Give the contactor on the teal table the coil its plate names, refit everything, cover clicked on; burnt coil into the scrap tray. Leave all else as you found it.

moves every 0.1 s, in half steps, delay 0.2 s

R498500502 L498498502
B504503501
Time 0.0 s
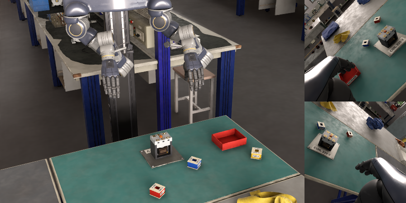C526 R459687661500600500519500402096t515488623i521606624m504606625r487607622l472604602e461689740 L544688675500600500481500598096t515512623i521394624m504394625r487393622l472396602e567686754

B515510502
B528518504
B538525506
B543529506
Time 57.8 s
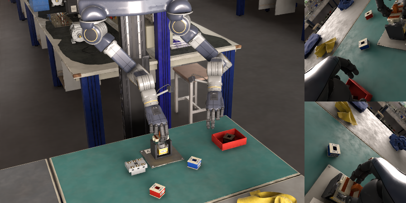C526 R509720611500600499538499408028t515521624i524564625m506564625r490542556l478542551e484690708 L564719638500600500512500599054t515488624i524419625m506419625r490460566l479461560e588689736

R498504498504500498500
R498512498
R498518500
R498522502
R496524502
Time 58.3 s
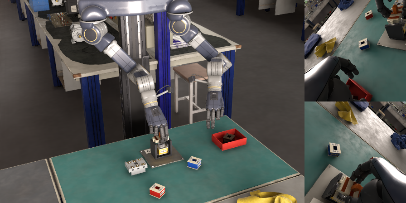C526 R509722610501600501538500408028t515521624i524564625m506564625r490542556l478542551e484690707 L564719638500600500512500599054t515488624i524419625m506419625r490460566l479461560e588689736

R496514502500500498500
hold
hold
Rt503525493i498487496m500490496r500501500
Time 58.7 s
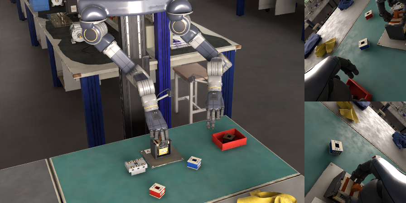C526 R509726611501600501538500408028t515521624i524564625m506564625r490542556l478542551e482691708 L564719638500600500512500599054t515488624i524419625m506419625r490460566l479461560e588689736

Rt501509499i499496499m500496499
Rt500499500i500501500m500501500r500499500
Rt500498500i500502500m500502500r500499500
R498502502t500497500i500503500m500503500
Rt500496500i500504500m500504500
Rt500494500i500510500m500510500r500500503l500498504
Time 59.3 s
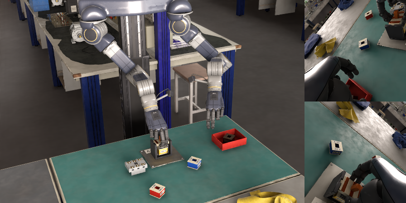C526 R509726611501600501538500408032t515518624i524566626m506566625r490542556l478542551e482691708 L564719638500600500512500599054t515488624i524419625m506419625r490460566l479461560e588689736

Rt500499500m500508500r500499503l500499503
Rt500502500i499506500r500499507l501498506
hold
R498496500t500498500i499504500m500505500l500500503
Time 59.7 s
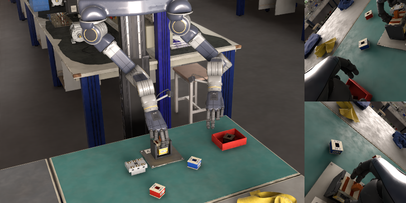C526 R509726611501600501538500408045t515514624i524575626m506575625r490541559l478540554e482691708 L564719638500600500512500599054t515488624i524419625m506419625r490460566l479461560e588689736

R498484500t500489500i500512500m500513500r500500502l500500502
R498470502r500500502l500500502
R498450502r500500502
R494438498m500502500
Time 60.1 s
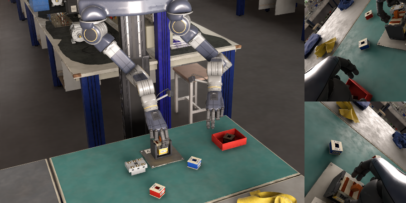C526 R509724611501600501538500408058t515510624i524583626m506584625r490541564l478540558e483691707 L564719638500600500512500599054t515488624i524419625m506419625r490460566l479461560e588689736

R475452480e520476473
R454478459e512480459
R441504444500498500500e499490450
R433524440e487496445
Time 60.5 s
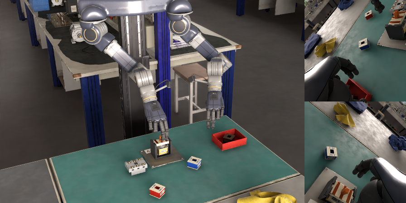C526 R506714608501600501538500408067t515505624i524588626m506588625r490541565l478539559e487686702 L564719638500600500512500599054t515488624i524419625m506419625r490460566l479461560e588689736

R432532438498500502500 L498498500
R433532440
R439536446
R451540455
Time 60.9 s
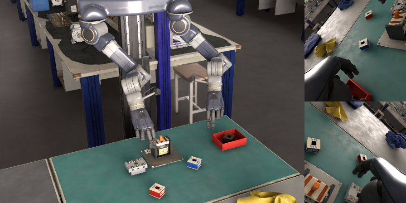C526 R492719594500600501539500408067t515505624i524588626m506588625r490541565l478539559e483686690 L564719637500600500512500599054t515488624i524419625m506419625r490460566l479461560e588689736

R467538474
R485530489
R494516498
hold
